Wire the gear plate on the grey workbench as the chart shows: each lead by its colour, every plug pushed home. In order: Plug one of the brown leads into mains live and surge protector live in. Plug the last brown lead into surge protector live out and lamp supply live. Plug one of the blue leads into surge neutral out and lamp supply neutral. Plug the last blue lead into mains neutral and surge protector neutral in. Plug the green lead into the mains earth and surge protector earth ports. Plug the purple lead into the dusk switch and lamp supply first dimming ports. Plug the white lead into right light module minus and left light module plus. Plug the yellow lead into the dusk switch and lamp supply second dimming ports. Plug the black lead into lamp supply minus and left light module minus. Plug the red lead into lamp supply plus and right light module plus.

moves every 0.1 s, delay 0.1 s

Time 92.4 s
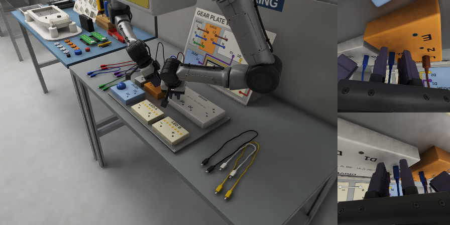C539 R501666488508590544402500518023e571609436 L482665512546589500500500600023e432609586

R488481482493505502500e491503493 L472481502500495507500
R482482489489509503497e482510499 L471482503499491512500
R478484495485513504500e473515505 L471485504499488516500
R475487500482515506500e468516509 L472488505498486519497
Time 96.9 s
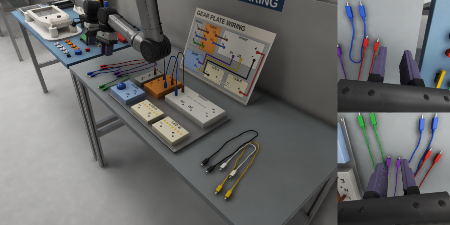C539 R416650555483597481425500566026e481620507 L388650589478597487449500586026e353599663

R493507488490505510500 L489517482488488517500
R491508485488506512500 L487518481487488518500
R490509485487506513500 L486519481486488517500
R491509484488506513500 L487520481485488515500
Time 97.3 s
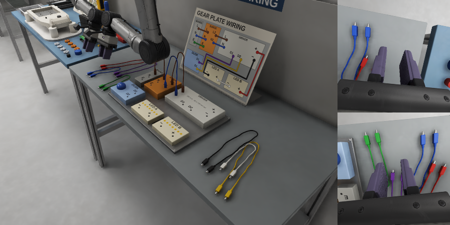C539 R413652550468589468430500571026e480619502 L383657581459584466436500576026e353601661

R493508486490505512500 L487521483487489513500
R494506489491504510500 L488521485489491510500
R495505492494503507500 L492517490492494507500
R497503495497502505500 L495511494495497504500
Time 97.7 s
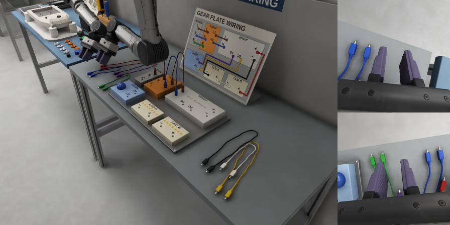C539 R410656544452577459435500576026e479618496 L378666574451568445425500566026e352603657

L498505497
R500500500
R500500501500500500500
hold
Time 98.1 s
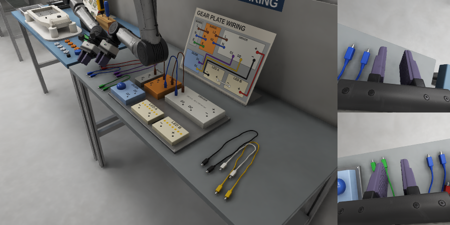C539 R409657542446572456437500578026e479618494 L376670572450561439422500563026e352603656

R500500500
L504501496498499501500
L509502491496498503500e510507496
L516504485494497506500
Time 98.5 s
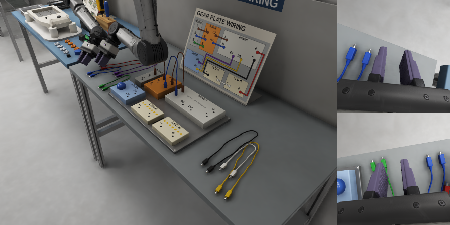C539 R409657542446572456437500578026e479618495 L377670571450560437422500562026e353604655

L520506481492497507500
L517508482492497506500
L512509486494497504500
L506510492497499502500
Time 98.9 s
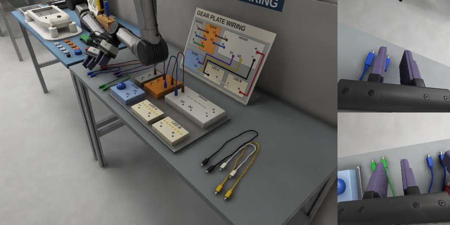C539 R409657542446572456437500578026e479618495 L384673563448548429419500559026e360610650

L501511497
L499509499500500500500
L499505499
hold
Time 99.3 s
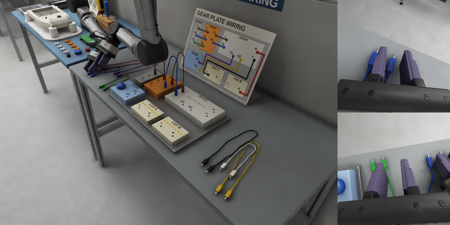C539 R409657542446572456437500578026e479618495 L385677562448546428419500558026e363612646

L500502500500500500474
hold
hold
L500501500499500501500
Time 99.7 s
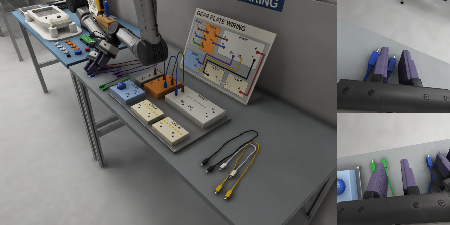C539 R409657542446572456437500578026e479618495 L385677562449547428418500558016e362612646

hold
hold
L499501499
L497501498
L496501497
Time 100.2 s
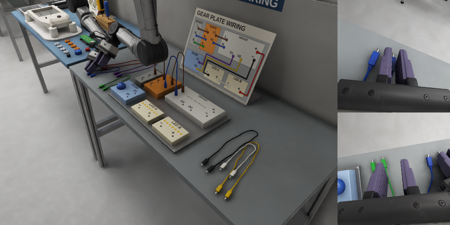C539 R409657542446572456437500578026e479618495 L385677562449547428418500558011e362612646

L494501495
L495501495499500501515
L497501497499501501511
hold
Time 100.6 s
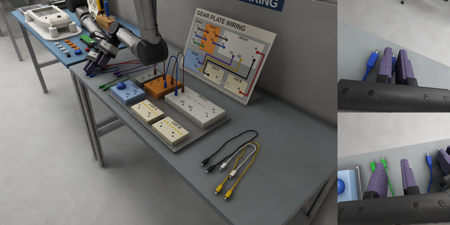C539 R409657542446572456437500578026e479618495 L384677561449547428418500557011e361612646

hold
hold
L500500499
L501500500
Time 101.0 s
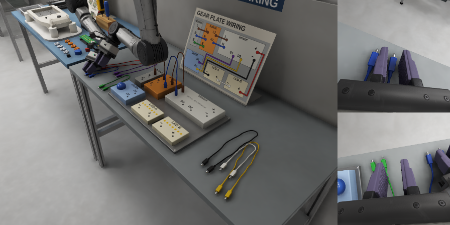C539 R409657542446572456437500578026e479618495 L384677560448546428419500558022e362612646

L502500502
L503500504
L503500504
L502501503500500501478
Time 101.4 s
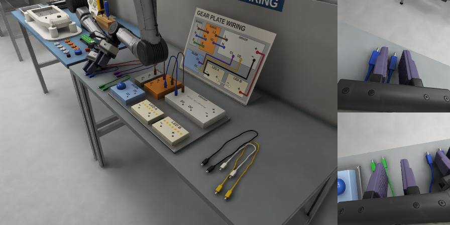C539 R409657542446572456437500578026e479618495 L384677561448546428419500558022e362612646

hold
hold
hold
hold
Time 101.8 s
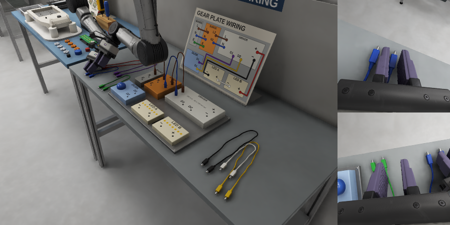C539 R409657542446572456437500578026e479618495 L385677562448546428419500558013e362612646

hold
L501500501
L501496502499500500500
L500492504499501499500
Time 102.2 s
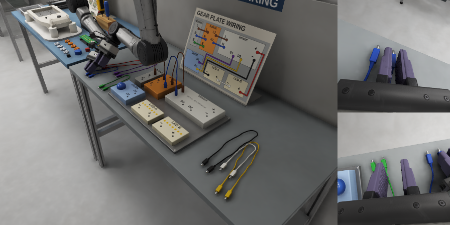C539 R409657542446572456437500578026e479618495 L385677562448546428419500558011e362612646

L498490508500504496500
L496489513500508494500
L495491518500512492500
L494494522499514490500
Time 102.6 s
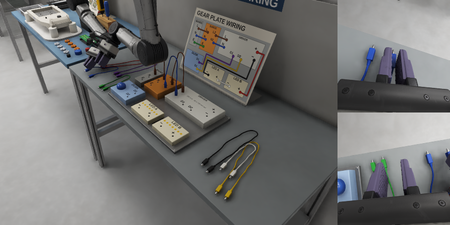C539 R409657542446572456437500578026e479618495 L384672566445549432424506565011e361610650

L494496523498515489500
L496496523498515489500
L497497523498515490500
R500501500 L498497523497515490500
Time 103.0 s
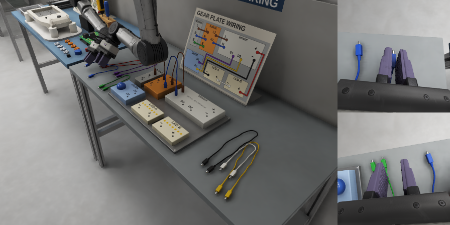C539 R409657542446572456437500578026e479618495 L381670576440558444443519580011e362607657

R498503502499500501500 L499498523497515490500
R496507505498499502500 L501498522496515490500
R494514509497498503500 L501498522496515491500
R491519512496498504500 L503497522496515491500
